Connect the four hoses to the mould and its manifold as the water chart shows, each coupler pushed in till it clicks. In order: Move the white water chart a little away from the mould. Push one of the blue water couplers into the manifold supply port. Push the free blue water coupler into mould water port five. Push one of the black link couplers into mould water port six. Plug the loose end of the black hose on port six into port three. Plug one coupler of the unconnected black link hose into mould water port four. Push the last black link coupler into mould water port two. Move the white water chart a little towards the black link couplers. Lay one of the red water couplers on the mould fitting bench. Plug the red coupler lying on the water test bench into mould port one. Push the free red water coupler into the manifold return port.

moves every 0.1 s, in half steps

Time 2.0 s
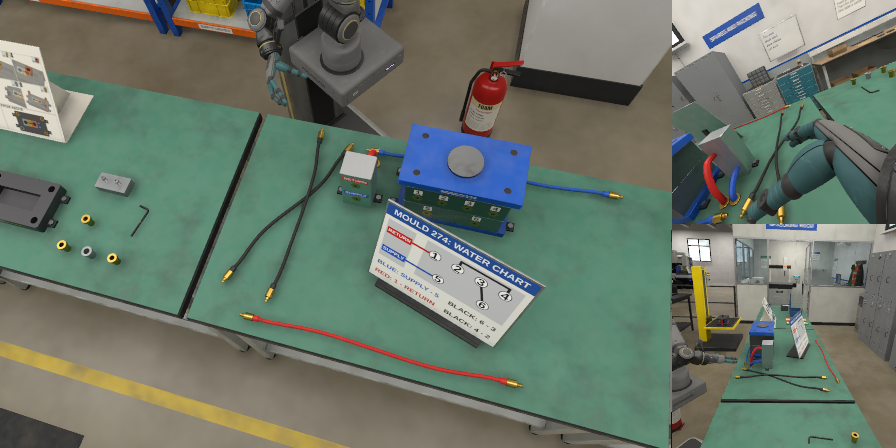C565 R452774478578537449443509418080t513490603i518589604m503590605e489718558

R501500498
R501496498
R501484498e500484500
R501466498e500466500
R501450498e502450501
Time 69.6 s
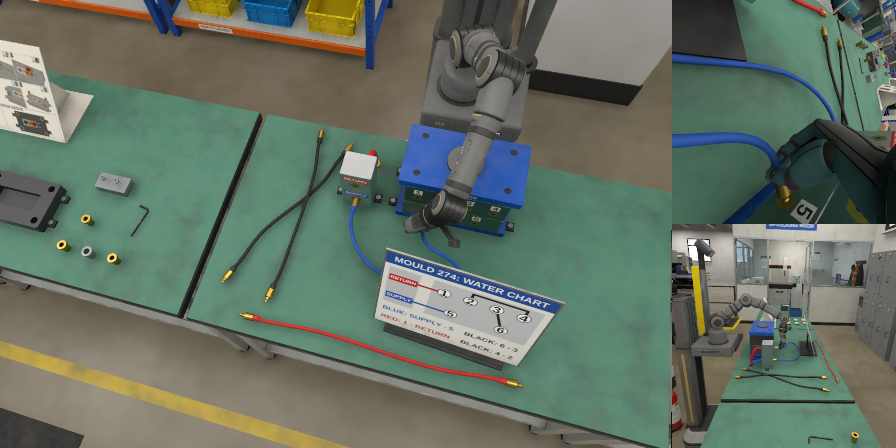C565 R537803382532591528406533500008t514526605i517547605m505547605e576720438

R504500522t503535482i499477488
R504500522
R505502524e512490508
R505502524e512492508
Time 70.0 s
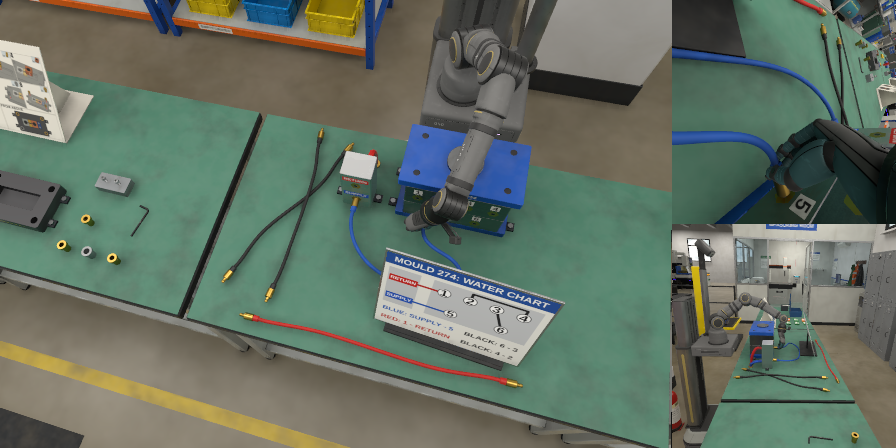C565 R538803384532591528406533500007t515527605i518547606m503547605e577718439

R505502524e511492506
R504500520
R504500522
hold
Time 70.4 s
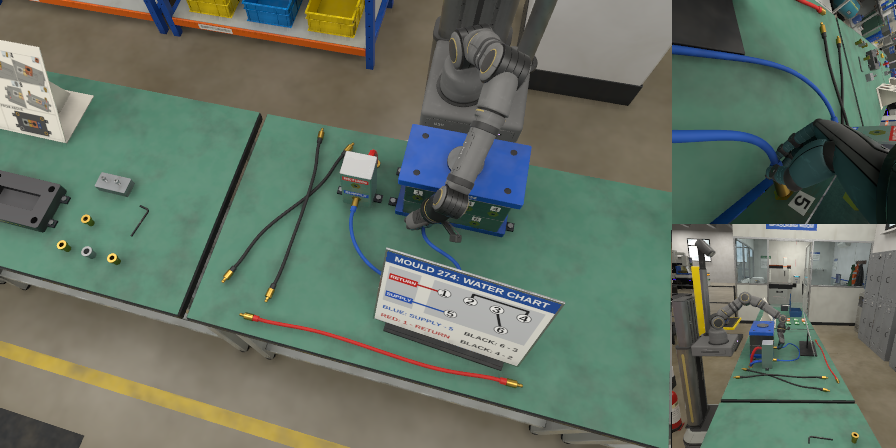C565 R538803385532591527406533499007t515527605i518548606m503547605e578717440

R504500518
R501500506
R497500496
R497500495
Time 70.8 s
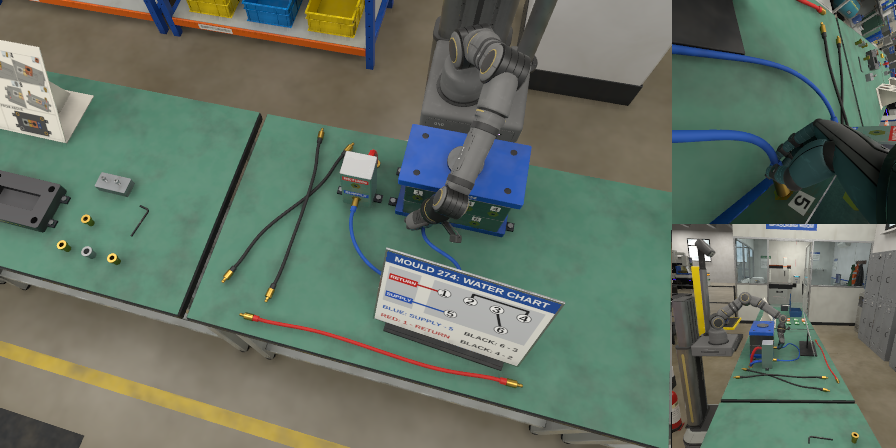C565 R538803384532591528406533500007t515528605i518548606m503547605e578717439

hold
R497500496
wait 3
Rt502532484i498478489m501490495
Rt500518493i499490495m501497498
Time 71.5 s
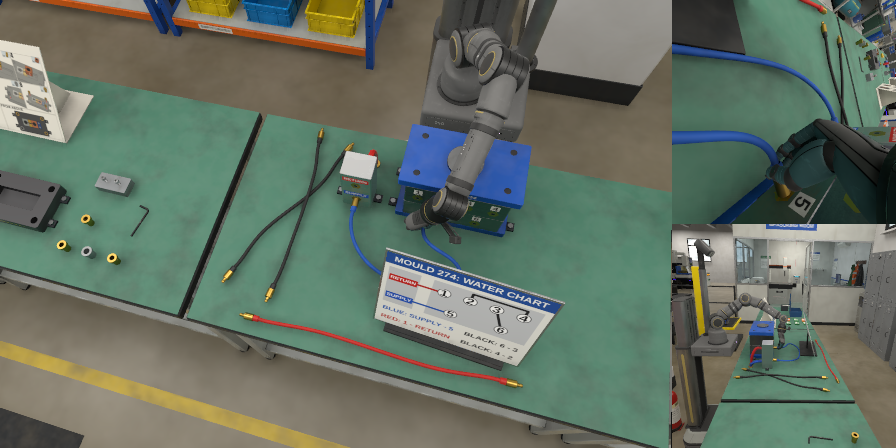C565 R538803384532590529406533500007t515527605i518547606m502547605e578719438

Rt498502499i500504499m501506500
Rt498495500i500508500m501509500
Rt498495500i500508500m500509501
Rt499495500i500506500m500505501
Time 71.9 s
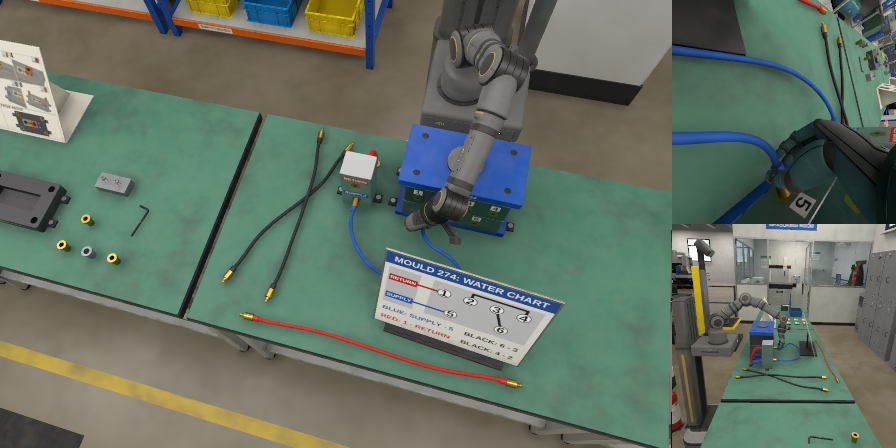C565 R538803384532590528406533500018t513524605i518554605m503555605e577719438

Rt499498500i500502500
hold
Rt500501500m500499500
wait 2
R490474492t500496500i500504500m500504500
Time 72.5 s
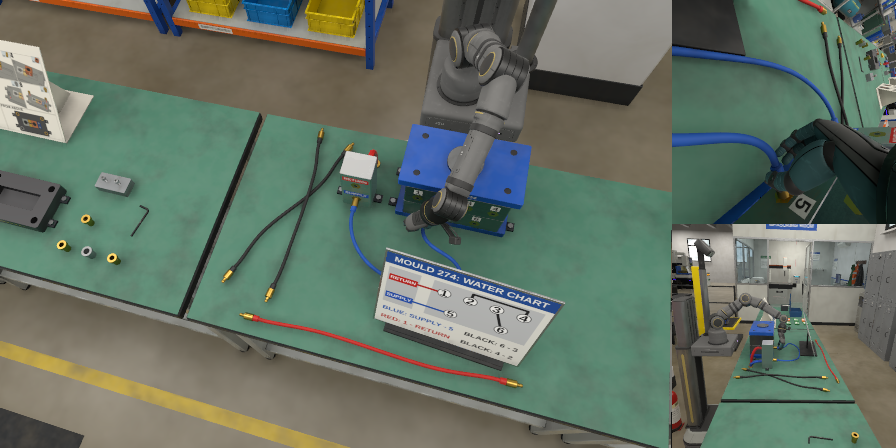C565 R538803384532590528406533500021t513522604i518557605m503556606e577719438

R481448485
R466424482498504502500
R454416485495508507500
R434412497494512511500
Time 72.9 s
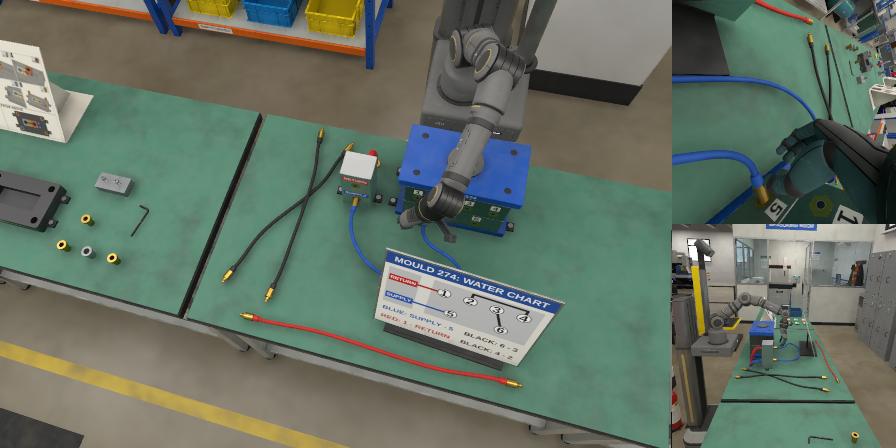C565 R532791381531591526405531502029t512518605i518560605m503560606e575718439

R417412512494512513500
R402414532496510511500
R399416545498508509500
R401418556500506508500
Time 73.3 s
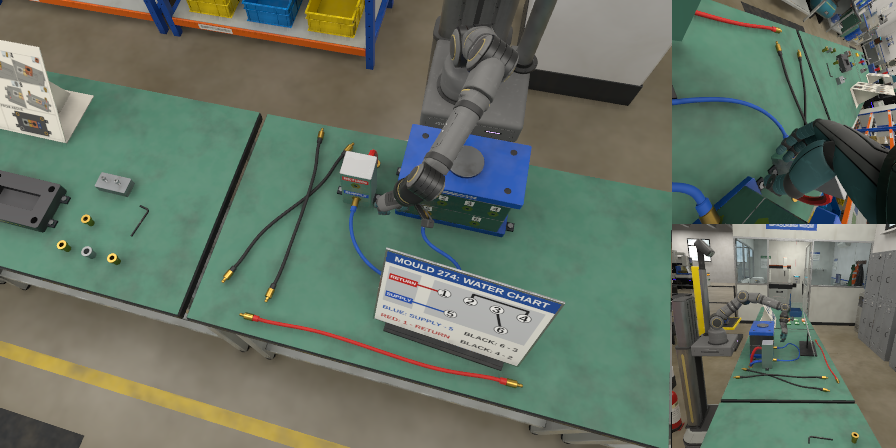C565 R517777386526594522404526507029t512518605i518560605m503560606e571714442

R407422565499504506500
R411426575501502506500
R413432585501502506500
R417444596
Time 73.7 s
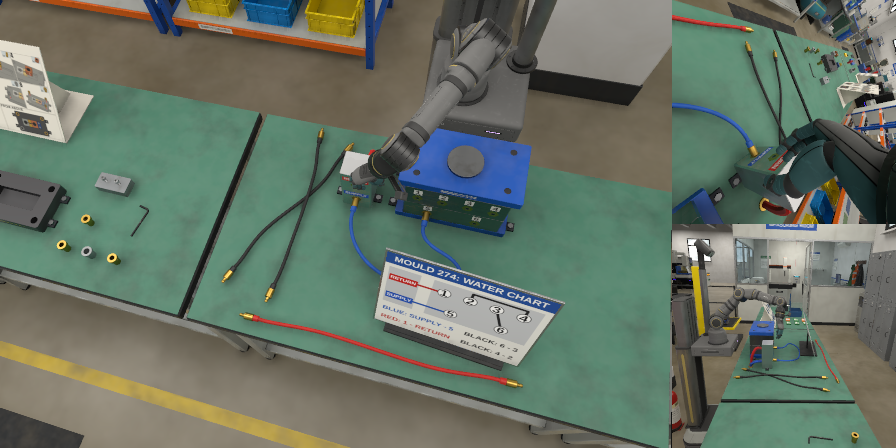C565 R502765398524595522403522508029t512518605i518560605m503560606e567708448

R421456603501500506500
R426474611503500505500
R431492616503500505500
R436514617504500507500
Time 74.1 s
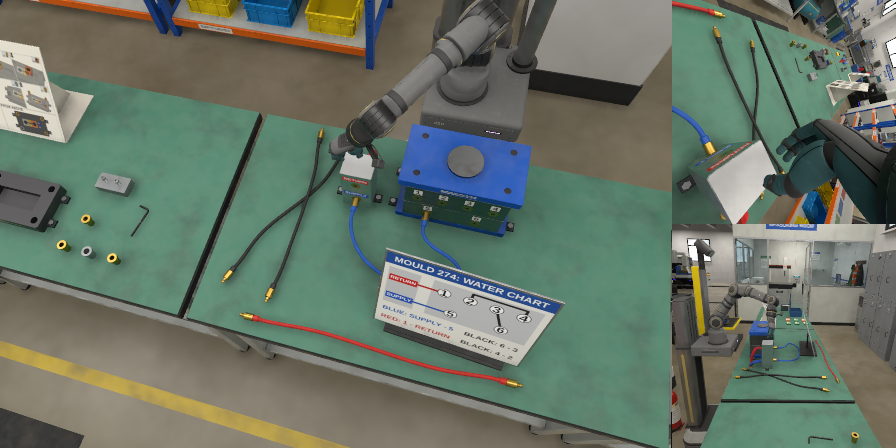C565 R490761416521595523402519509029t512518605i518560605m503560606e565702456

R438534616504500507500
R441552612504500507500
R444564607504502507500
R447574600504502509500
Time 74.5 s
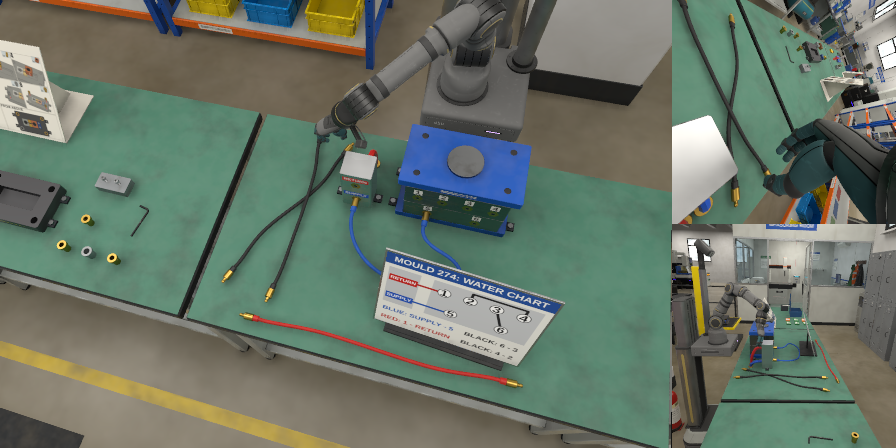C565 R480770435517595524402515510029t512518605i518560605m503560606e563698462

R448582596504502509500
R447588592504502509500
R449590590502504510500
R448594588502504512500
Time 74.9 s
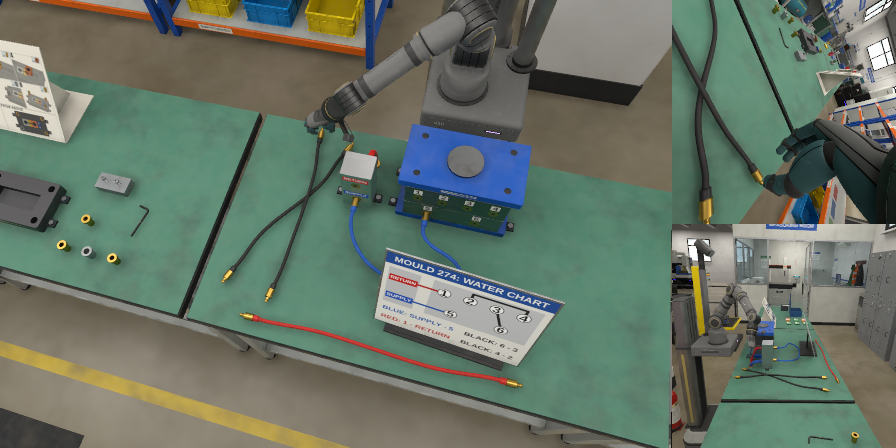C565 R471784450513596526401510511029t512518605i518560605m503560606e559700460

R453590581500504512500
R466566556
R482536530
hold
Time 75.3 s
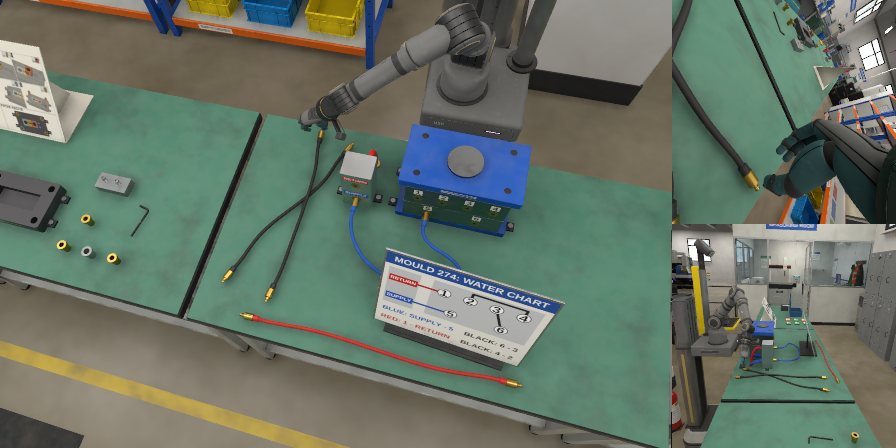C565 R466794459509596526401506513029t512518605i518560605m503560606e553705456

hold
hold
R499528494
R498558490502498500500
R499584494
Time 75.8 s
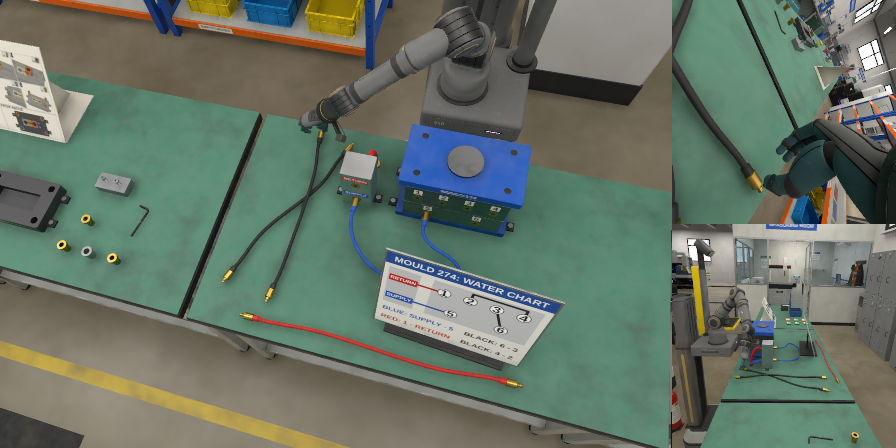C565 R466798459508596526401505513029t512518605i518560605m503560606e552707454

R500588500
R504576507500498500500
R504558509
R504534507
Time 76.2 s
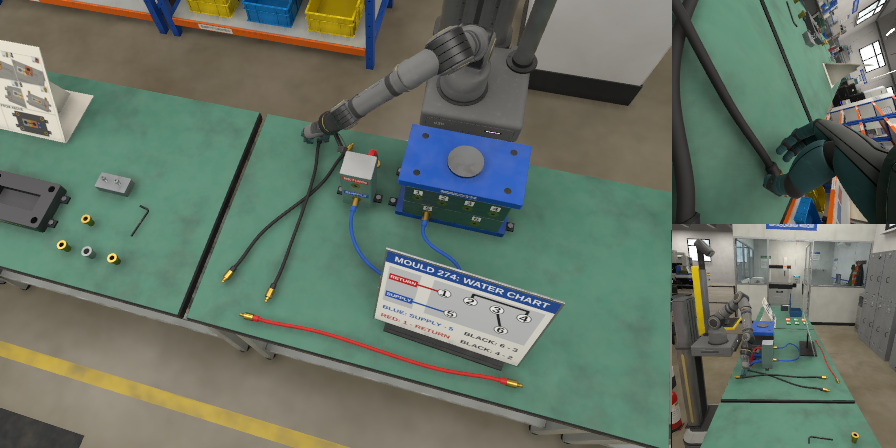C565 R466811459509596527401506512029t512518605i518560605m503560606e548713449

hold
hold
R502504500500500500500t500504500i500497500m500496499
Rt500506500i500495500m500494499
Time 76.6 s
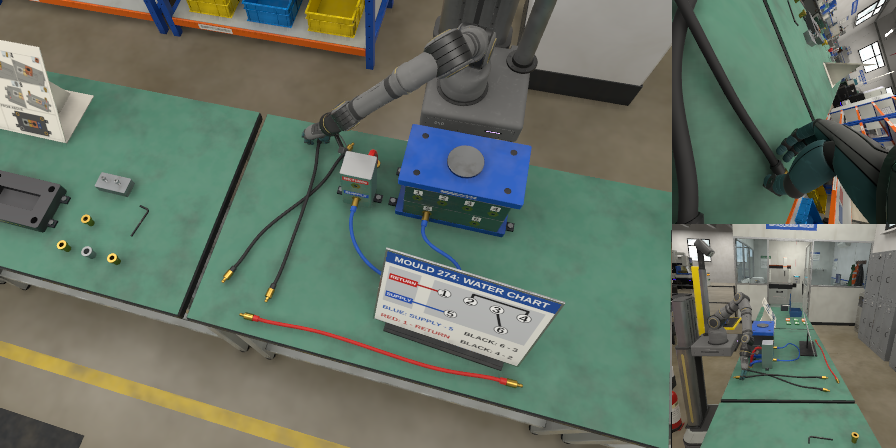C565 R466813460508596527401505511028t512519605i518560605m503559606e548714448

Rt500506500
Rt500505500i500495500m500495500
Rt500504500i500494500m500496500
Rt500504500m500496500
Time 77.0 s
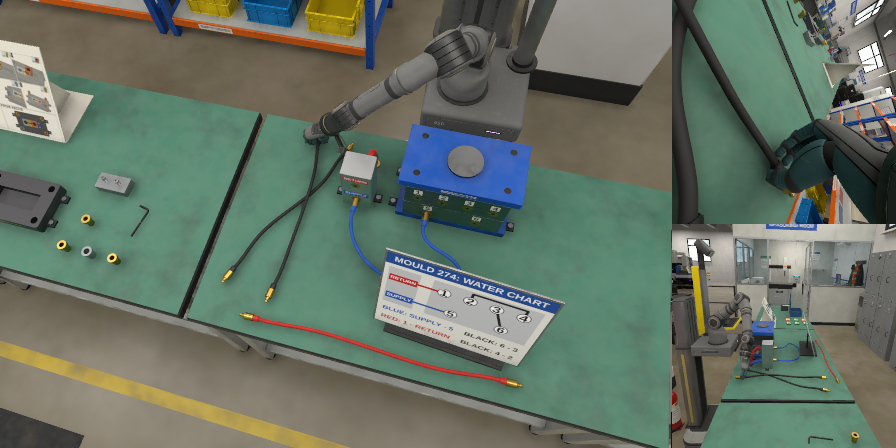C565 R466813460507596526401504511016t513525605i517556606m503553605e548714448

Rt500505500i500494500m500495500
Rt500499500i500494500m501500500
Rt500499500i501493500
Ri501493499
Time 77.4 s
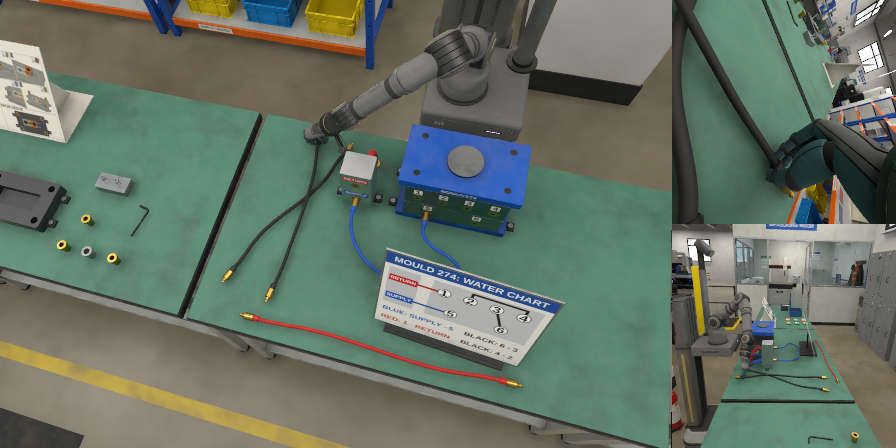C565 R466813460507596527401504511013t513525605i517551606m504552605e548714448

Rt501512497i500494498m500496499
Rt502521493i499489495m500493498
Rt503527489i499484493m500491497
hold
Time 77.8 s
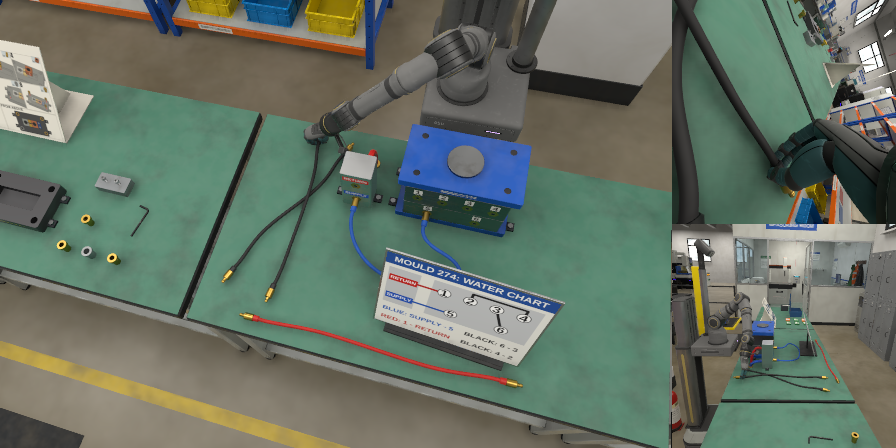C565 R466813460507596527401505511009t513528604i518549606m504550605e548714448

hold
hold
R500472498499500496500t502525489m500491496
R501440496498498490500
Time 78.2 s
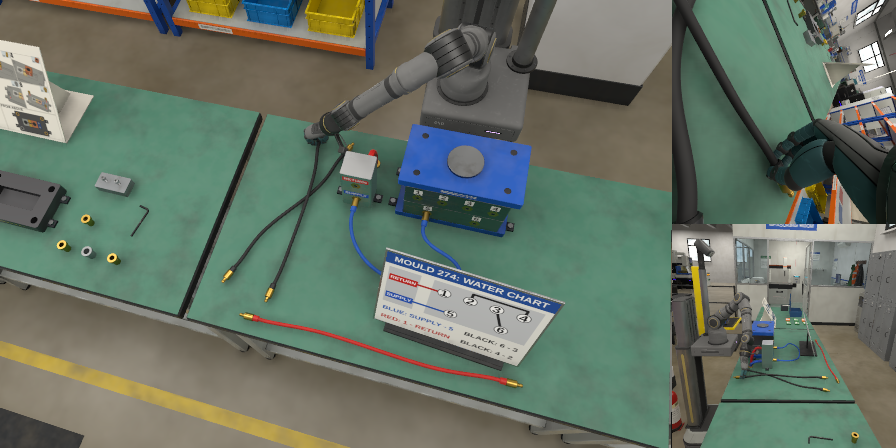C565 R466812460508596527401505511008t514528604i520549606m504550605e548714449

R509408486494498481500t501522491i496486494m500492497
R523396471490498471500t500518493i496489495m500494497
R542398453488496470500t501521492i497487494m500493497
R559404437490496471500t502523491i499484494m501492497
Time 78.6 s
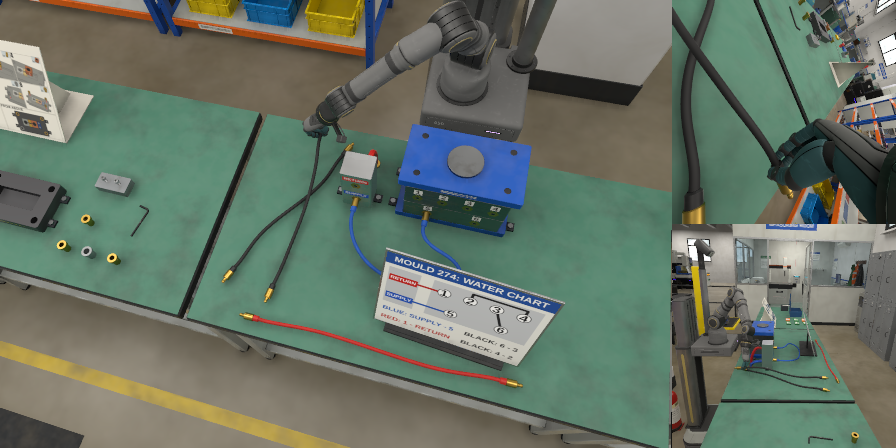C565 R469797456520595523402518510009t513528604i517550606m503550605e550704460

R571406429492496479500t503525489i500483492m501491496
R575404426495496485500
R575402428
R574400430499498496500i495484493
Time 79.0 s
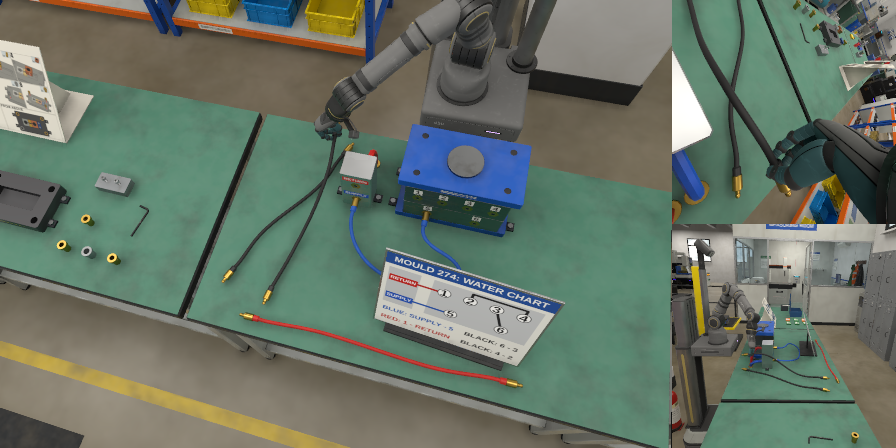C565 R481781444528594520404527506008t515528604i522548605m504550605e558697467

R574398430502498502500
R572396431503498504500
R572394431503498505500
R570394433503498505500
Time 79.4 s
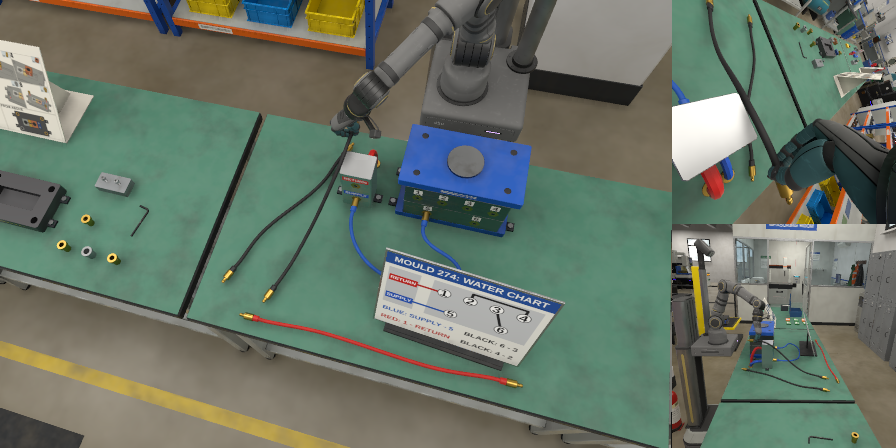C565 R493765433526594521403525505008t513529604i514550605m503550605e565693473

R568394433504498507500
R569394435504498509500
R567392436504498509500
R569392435504496509500
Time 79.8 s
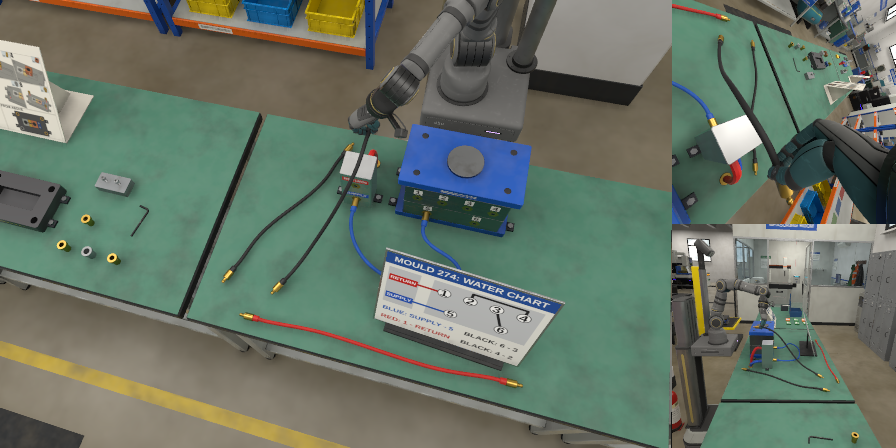C565 R504747422521595523402520505008t513529604i514550605m503549605e568692475

R567392436504496509500
R571398435504496509500
R575412428504498509500
R580434419504498509500
